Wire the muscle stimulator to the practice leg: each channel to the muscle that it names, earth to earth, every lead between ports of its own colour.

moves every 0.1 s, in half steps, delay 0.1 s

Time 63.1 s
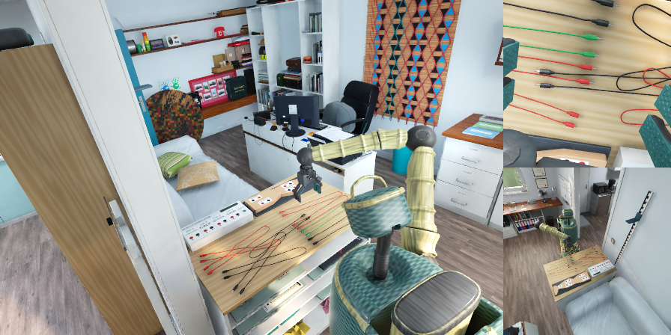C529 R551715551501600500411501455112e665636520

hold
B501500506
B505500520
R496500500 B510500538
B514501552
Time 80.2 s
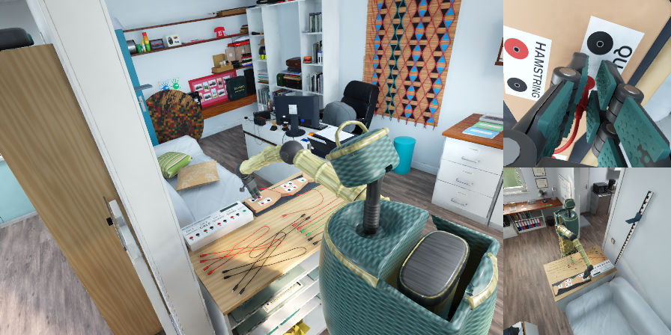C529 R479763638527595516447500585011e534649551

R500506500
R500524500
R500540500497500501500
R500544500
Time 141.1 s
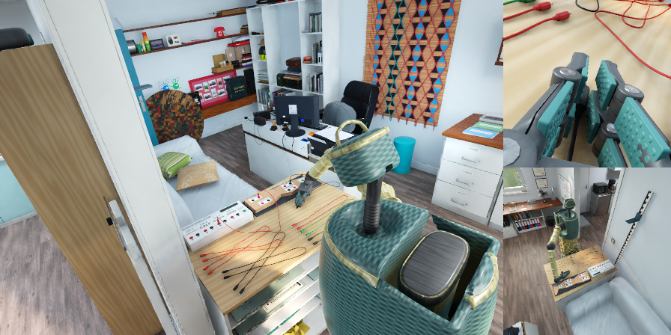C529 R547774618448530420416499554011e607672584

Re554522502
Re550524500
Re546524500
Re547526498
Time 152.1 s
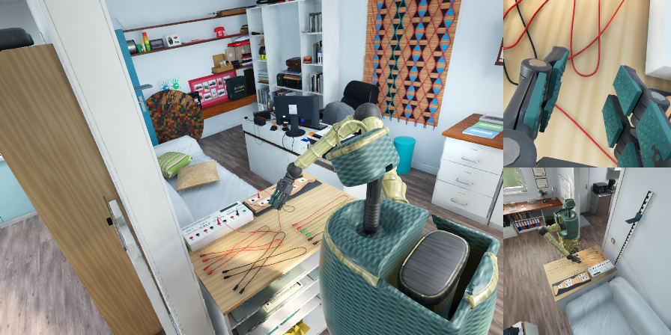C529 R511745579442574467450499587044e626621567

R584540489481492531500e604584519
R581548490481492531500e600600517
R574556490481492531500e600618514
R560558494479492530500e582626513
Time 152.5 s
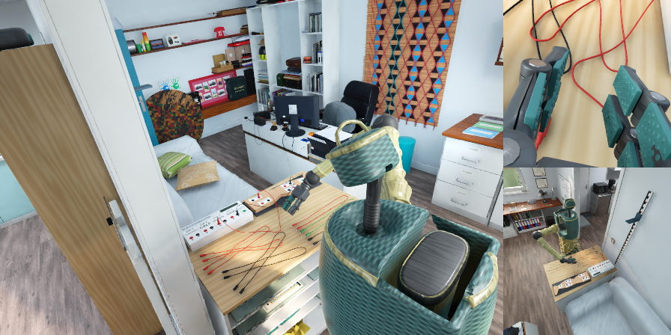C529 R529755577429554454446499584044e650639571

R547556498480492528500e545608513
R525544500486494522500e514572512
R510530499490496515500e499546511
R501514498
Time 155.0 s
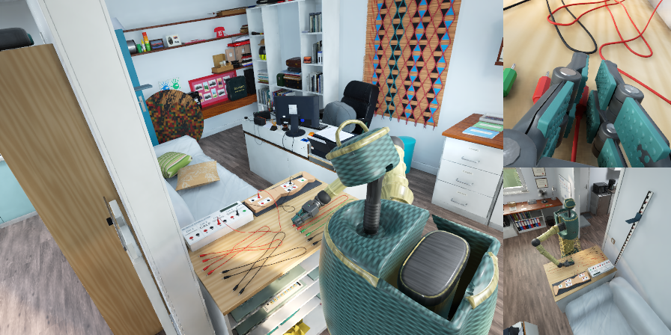C529 R536774573418530451448500586011e662671575

R493464501509500489500
R478434499512500479500e505438487
R463414500516498470500e495416484
R449410506520498468500e454386488
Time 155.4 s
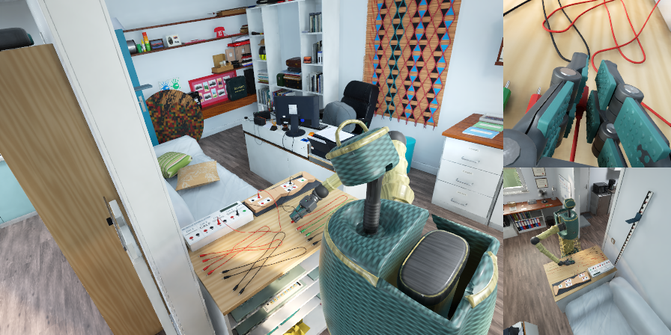C529 R533765574422542453448500586011e663663573

R435414510520498468500e419370490
R423424512521498466500e397376489
R415434513521500466500e384388486
R410442514521500466500e374402483
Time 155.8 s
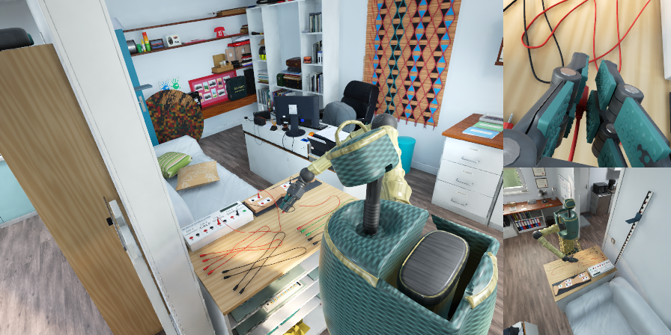C529 R519747576436566461447499585011e649638571

R404448516520500468500e366414478
R402458517520500468500e360430476
R399464517520498468500e360448476
R399472517521498466500e360466476
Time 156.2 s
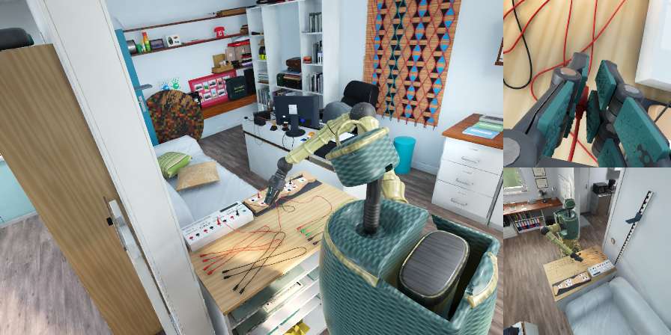C529 R498737580455585472446500584011e621619566

R396478518523500467500e362482477
R396484518522500469500e360492473
R398490519521500470500e350492458
R401500518519500469500e338498445
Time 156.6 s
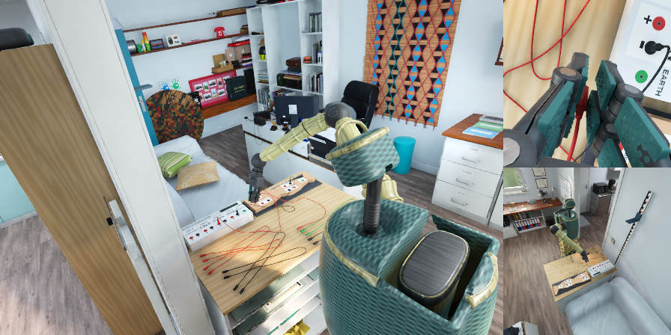C529 R476732585478597486445500584011e590615561

R400506516522500469500e337512440
R399516513522500469500
R402530512522498469500
R411544508522498469500
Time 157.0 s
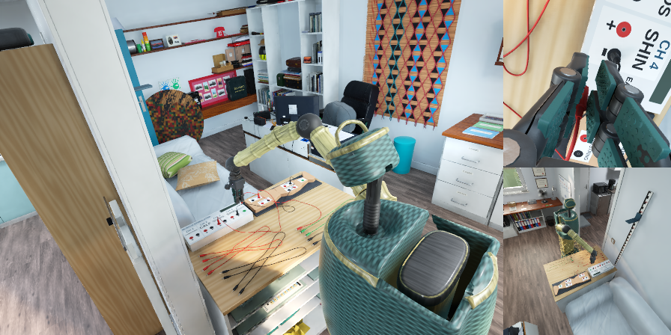C529 R454734588502600500445501584011e556618549

R427552501523500467500
R452548496519500474500
R476536494514498483500
R495520497507498492500
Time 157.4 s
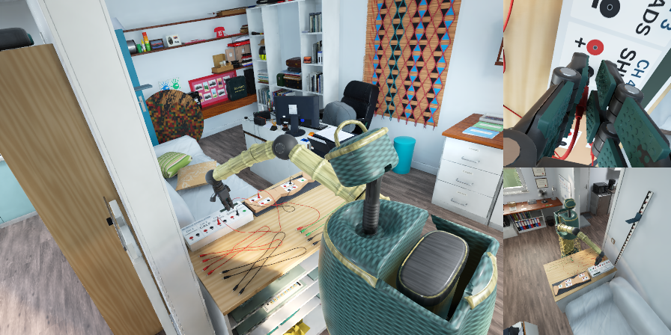C529 R440744588523596515445500583011e527633535

R502508501502500496500
Re503506506
R500500500
hold
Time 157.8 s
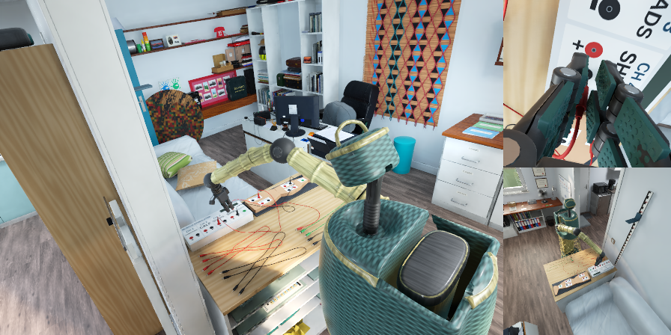C529 R440746588525595517445500583011e523637533

hold
R487514495501500498500
R475528491502500496500
R479540493
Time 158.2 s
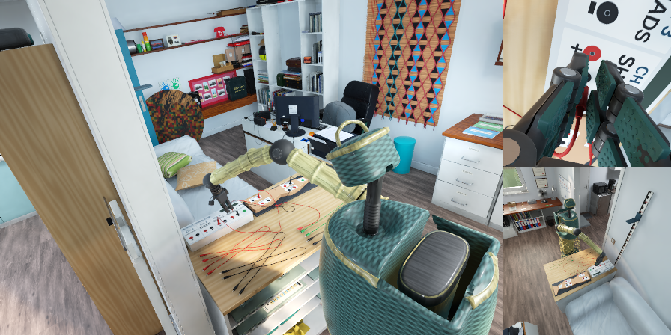C529 R438747587526595517445500583011e522638533

R492538498
R500528500
R501516498
hold
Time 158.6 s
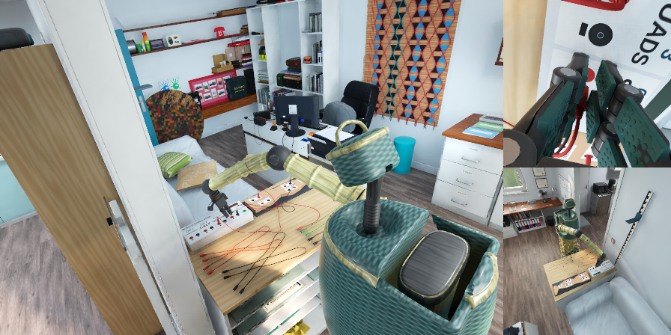C529 R436755587527595517445500583011e518645532

hold
R502498501
hold
hold
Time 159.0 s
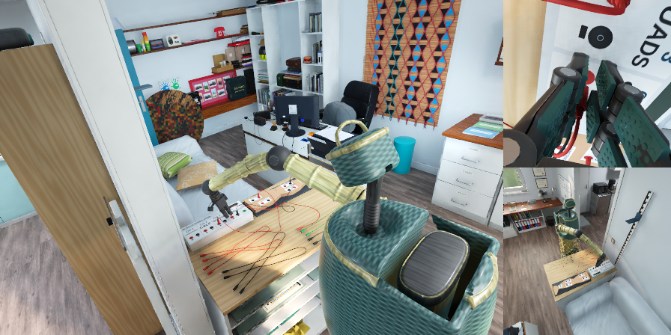C529 R436755587527595517445500583011e518645532

hold
R500502500
R502504501499500502500
R502508501
R504508502
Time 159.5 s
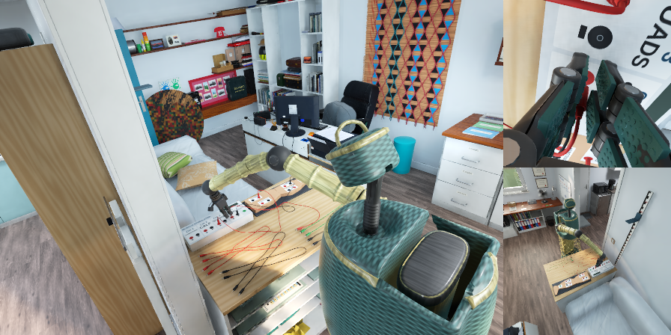C529 R436756587526595517445500583011e518645533

R502510501499500502500
R500510500498500504500
R500510500
R500506500
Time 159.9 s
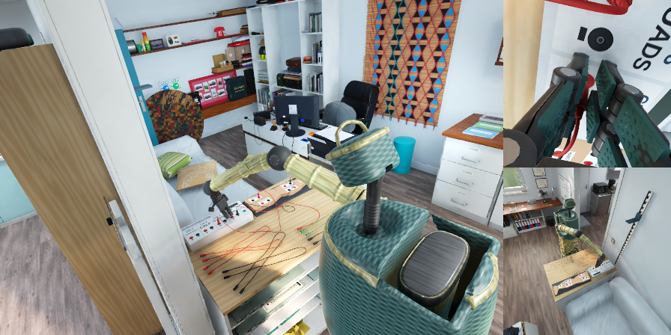C529 R436757587525595516445500583011e519645533

hold
hold
R500526500498500504500
R500542500496500507500
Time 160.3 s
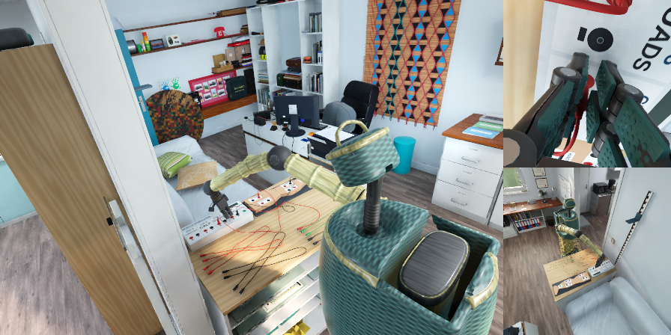C529 R436757587525595516445500583011e519645533

R500542500e508520518
R502542501e506520517
R501534503
R501528503
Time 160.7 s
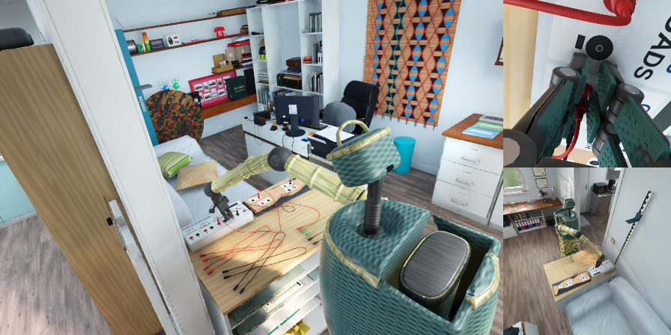C529 R436760587523596516445499583011e519648535

R502514501
R502498501
R502494501
R502492501
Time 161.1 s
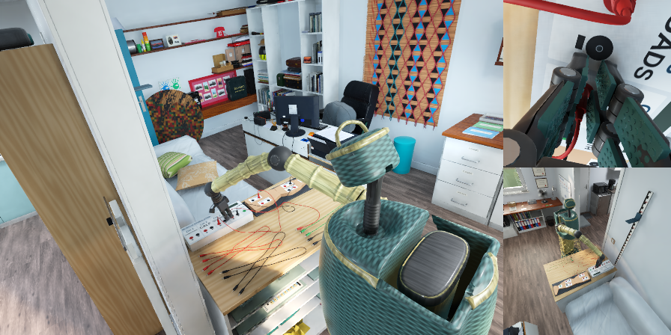C529 R436760587523596515445500583011e520646535

hold
hold
R500492500501500498513
hold
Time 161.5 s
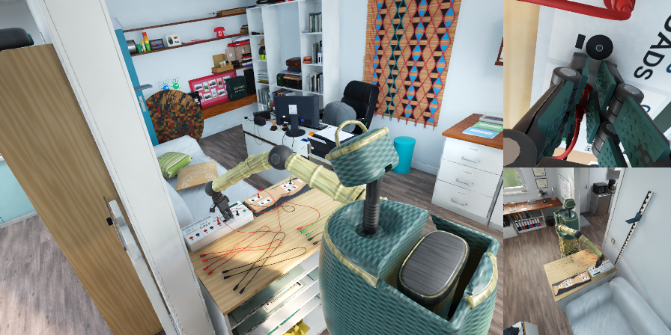C529 R436760587521597514445500583011e520646536

hold
hold
R500502500
hold
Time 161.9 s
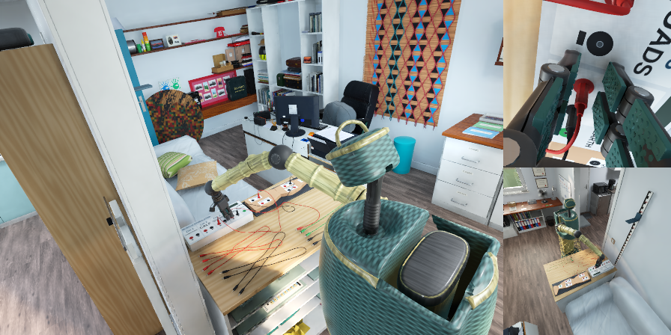C529 R436759587522596515445500583024e520646535

hold
R497482496
R499462493498500504500
R518438485493500512500
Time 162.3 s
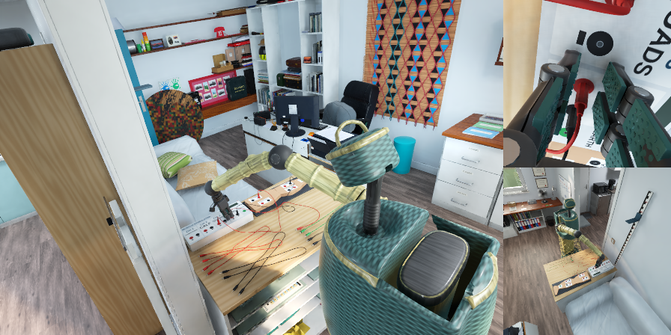C529 R436758587522596515445500583024e520645535

R541422479487498520520e585404533
R567428478481498526500e618400551
R585446478479500530500e639410558
R597466478478500531500e652428563
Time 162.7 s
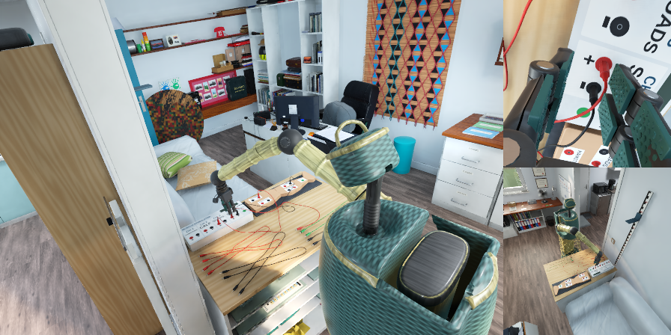C529 R444744583509599507444499583045e536627540

R601476478477498529500e659450567
R605486480477498529500e663474569
R605494483476498530500e667494569
R603502484477500529500e660504558
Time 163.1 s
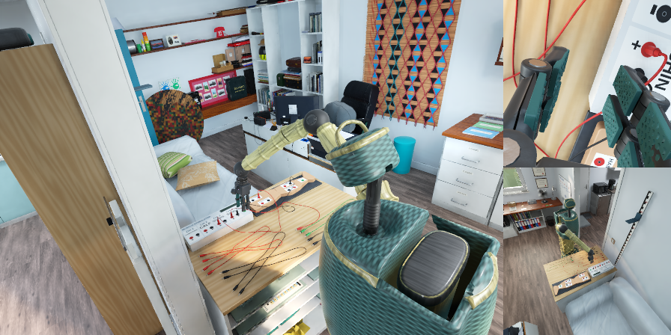C529 R465738579487599492443499582044e569615554

R600504484479500530500e644504541
R601510483479498530500e637510530
R603514484477498529500e636520527
R605520487477498529500e638536528
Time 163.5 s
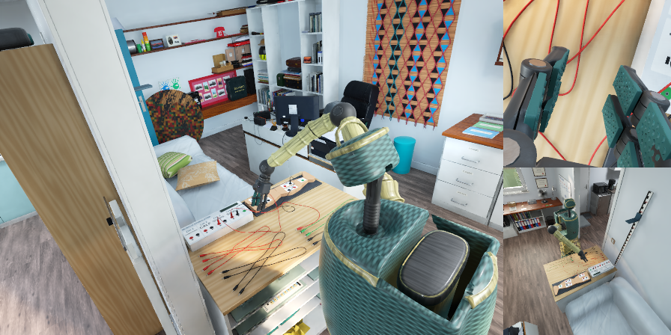C529 R487739575465591477443499582044e600615563

R604522489479498530500e640548527
R603526488479498530500e641560523
R601530487477498529500e634570517
R598536488477498529500e626578512
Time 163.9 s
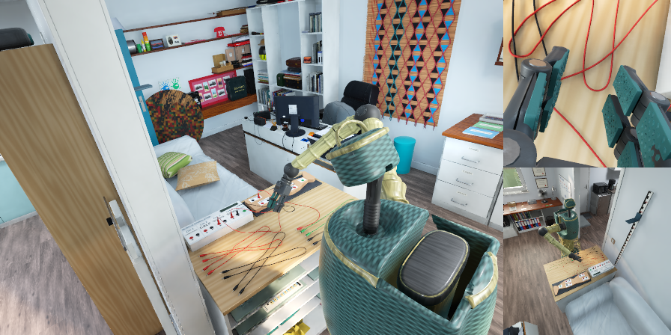C529 R509744572447576464442498582044e631624568

R595540489480500528500e616580505
R593548489480498528500e599582502
R586554488477498529500e589590501
R571558491477498529500e580608503
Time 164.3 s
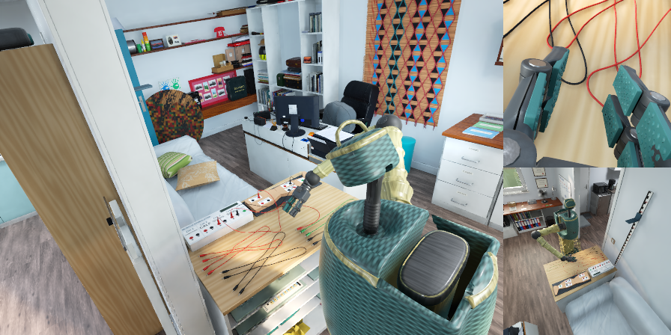C529 R530753570432557453442499581044e656641570

R555560496480498528500
R534548500486498522500
R515532502490500515500
R501514498
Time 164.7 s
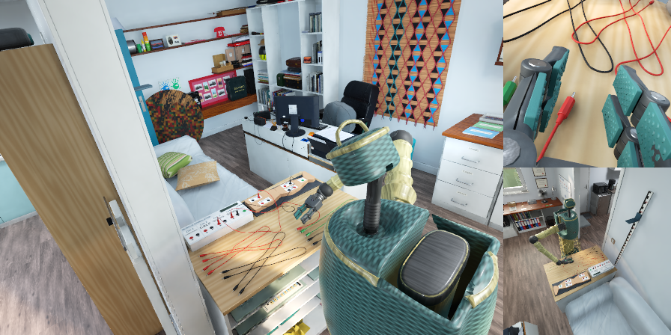C529 R543765569424535445441499581044e670663570

hold
R497498496
hold
R501500498500502500474
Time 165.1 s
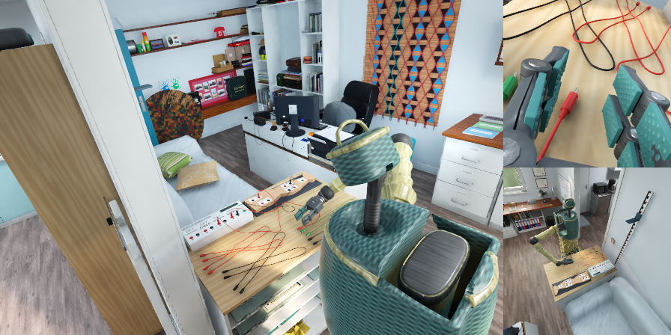C529 R543767569423531445442499581044e670666571

R500506491499514502500
R497512480499526502500
R495512477500530500500
R495510479500524500500
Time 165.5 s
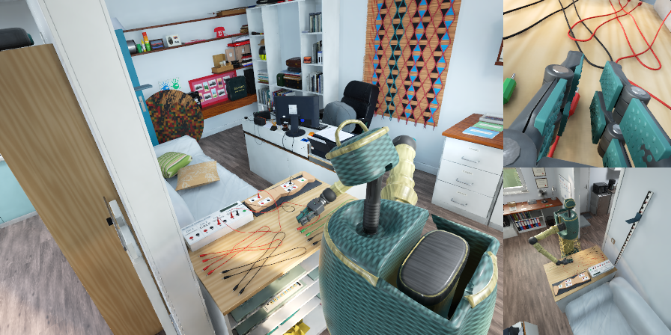C529 R543768567417530452450499586018e676670568

R495518488500514500500
R497526496
R498524499
R498518499
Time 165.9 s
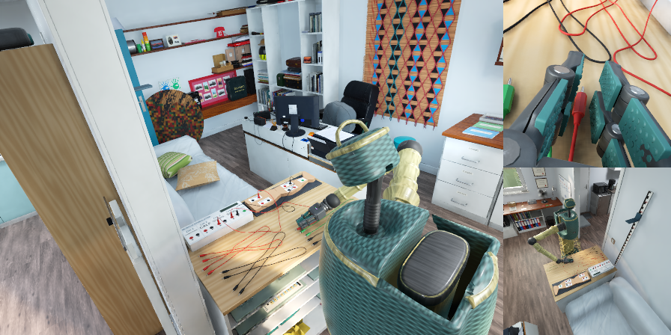C529 R542772564413530462460499592018e681675566

hold
R501504498500500500500
R500504500500500500482
hold
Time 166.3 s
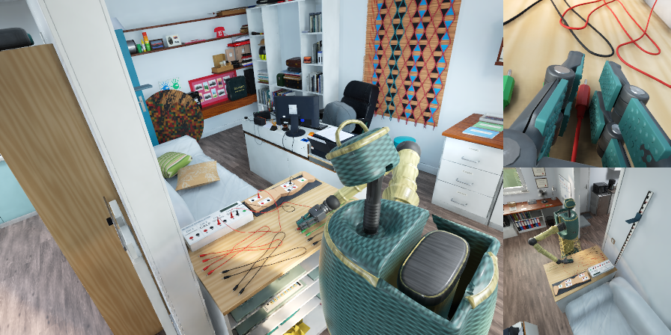C529 R542774564412530462460499592018e680676567

hold
hold
hold
hold
R498486504503498495500
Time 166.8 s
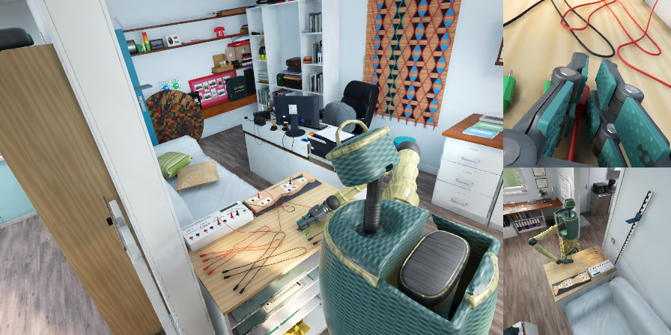C529 R542774564412529462460499592011e680676567

R497466510507496488500
R495448522510494482500e497442494
R492438535511492476500e489432494
R491438550513490473500e462410502
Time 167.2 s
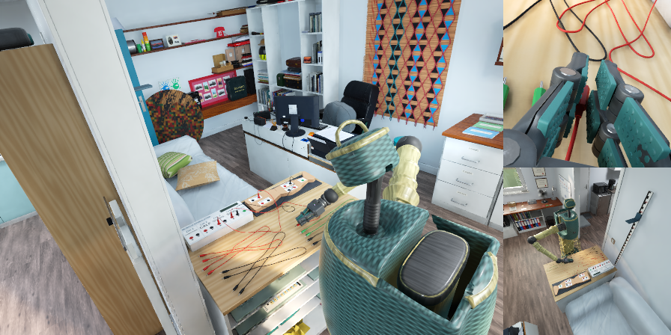C529 R542767568417540461457499590011e680669566

R488442567515488469500e426378510
R489450578517486468500e401368509
R488454585518486467500e390374505
R489460586518488467500
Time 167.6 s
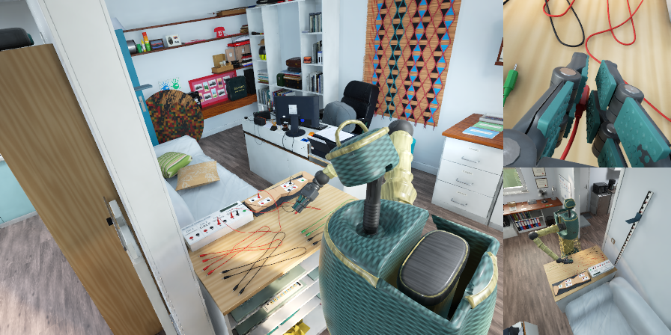C529 R540755583431561460449499586011e667646567

R488466587520488468500
R487474589522488469500
R487476589522488469500
R490478588524488470500
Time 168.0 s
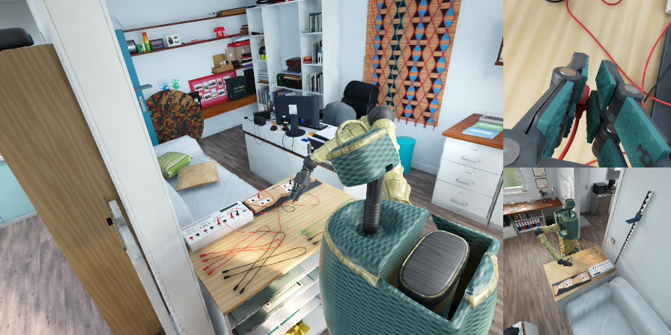C529 R538748602451580465441500581011e643626567

R489480590524488470500
R489484590523488471500e390474492
R491488591524488472500e396484493
R491492591527488472500e388486488
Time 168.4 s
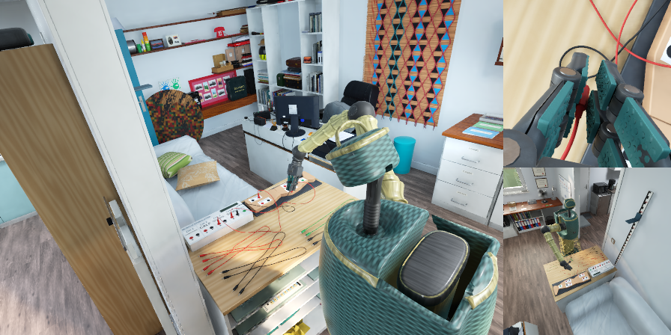C529 R536744621472593476434500575011e618617565

R491492591527486472500e381494487
R488496592527486472500e389506489
R488498592528488474500
R490504593528488474500
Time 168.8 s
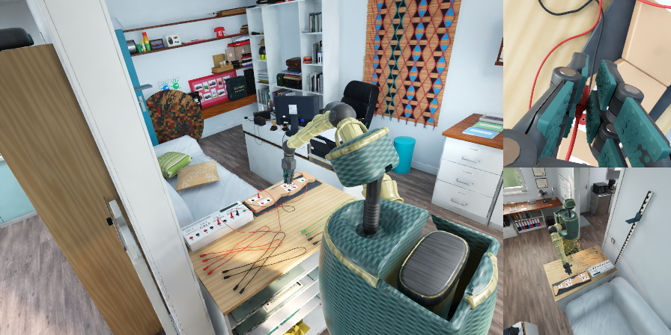C529 R535743641493599492427500568011e596616563

R488510592530488475500
R486518584530488475500
R485528569530488478500
R484534546527488480500
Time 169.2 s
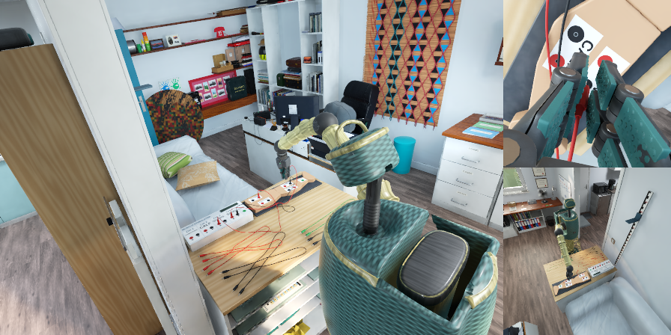C529 R532745660511599512422501562011e577624563

R486532517519492486500
R491520500511496492500
R496508495
hold
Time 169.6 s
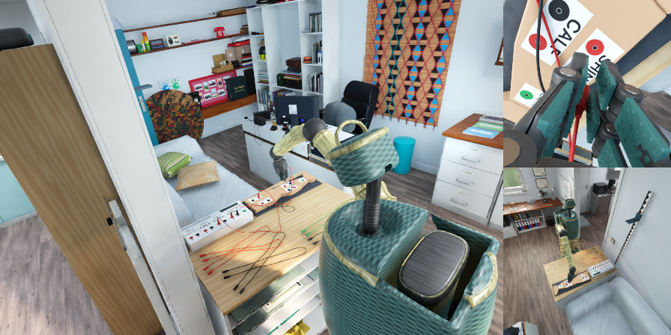C529 R530751664518595525419500558011e564629560

hold
hold
hold
hold
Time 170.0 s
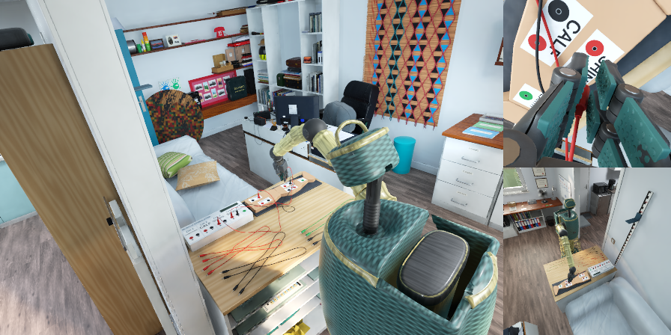C529 R530751664518595525418500558011e564629560

R499498497501500498500
hold
hold
hold
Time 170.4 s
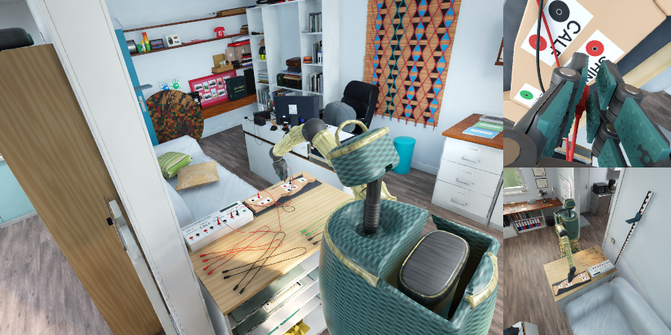C529 R530751664518595525418501558011e563629560

R491512488
R480526478
R483536481
R492536493e493520508
